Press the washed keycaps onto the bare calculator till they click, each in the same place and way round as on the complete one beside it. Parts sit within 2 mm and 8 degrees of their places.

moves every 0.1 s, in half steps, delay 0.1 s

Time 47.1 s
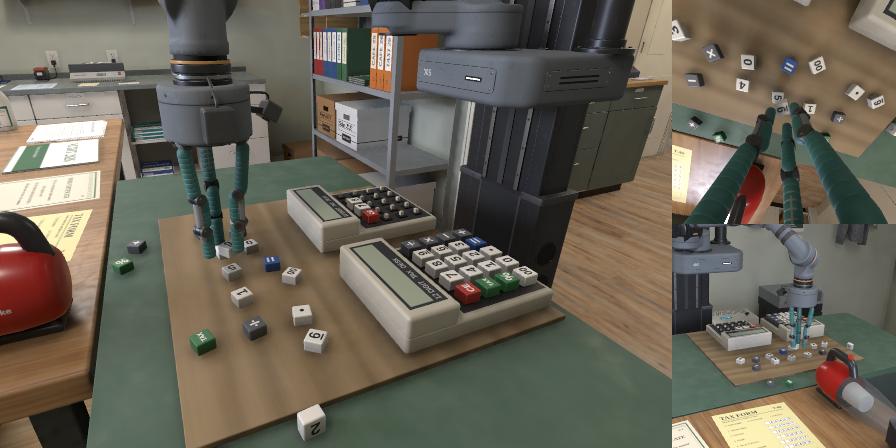C526 R461561372499600499600501498027e489459411

R579470592504454497500
R579470594504454497500
R579470594502454498500
R579470594502454498500
R579472594504454497500
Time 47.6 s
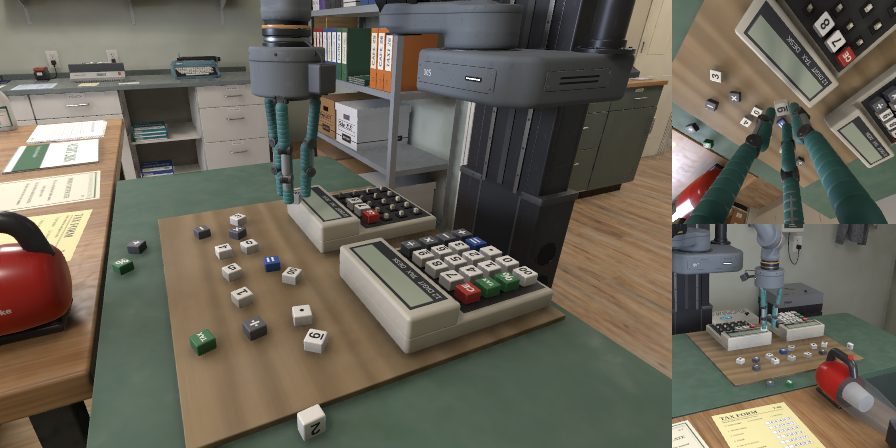C526 R482553397499600499592502540027e503439432

R579480594504456497500
R574492591504456499500
R561520575502458500500e534490533
R544544553502462498500e516512511
R523546529502472498500
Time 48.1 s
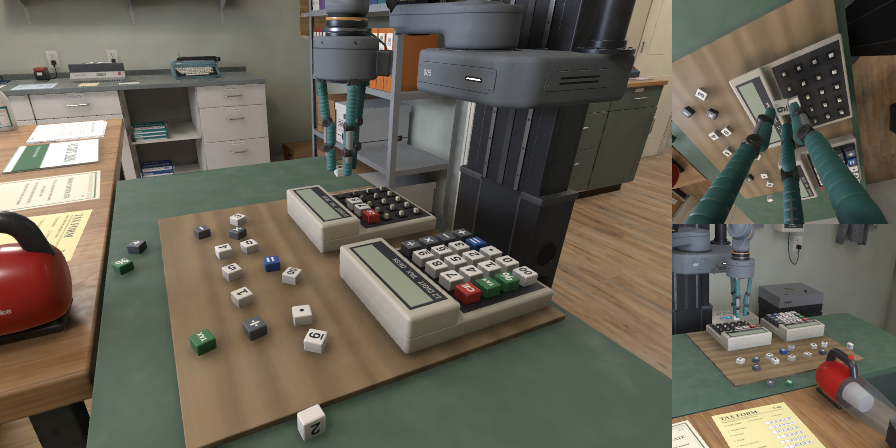C526 R502552420499600499568501573027e516428448

R508534509502484498500
R500518502502492500500
hold
hold
hold
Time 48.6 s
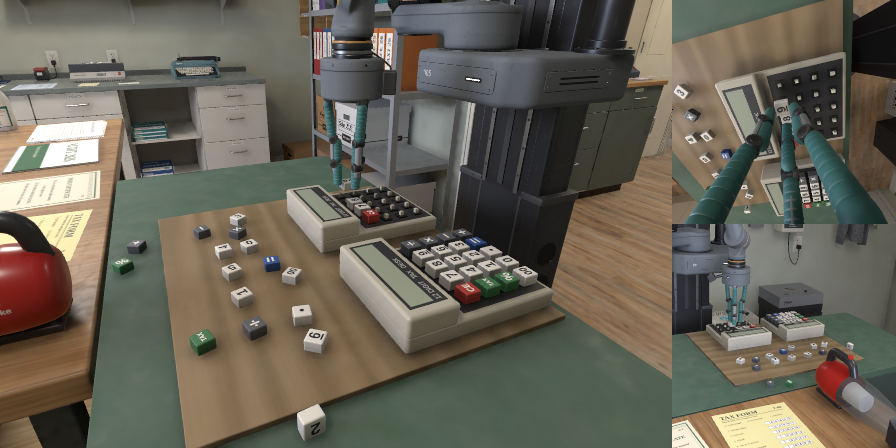C526 R504558422500600500559500581027e516432445

hold
hold
hold
R502512500
R504522499500498500500
